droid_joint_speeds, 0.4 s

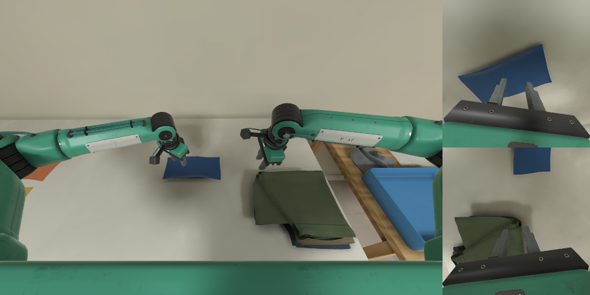R joints 85 46 -90 125 -100 82 -18, 482 -144 162, 12 10 -99, 99 11 13, 31. L joints 77 45 -90 112 73 -81 37, 543 176 90, 11 -3 -99, 52 85 3, 40. Torso joints 640. Base. Head 0 48. Camera 134 0 629, 67 0 -75, 0 -100 0

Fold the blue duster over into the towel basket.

[0.05, 0.23, 0.09, -0.04, 0.26, 0.08, -0.21, 0.72, -0.05, -0.21, 0.06, -0.27, 0.09, -0.10, 0.53, 0.64, 0.000, 0.000, 0.000, 0.000, 0.00, 0.00]
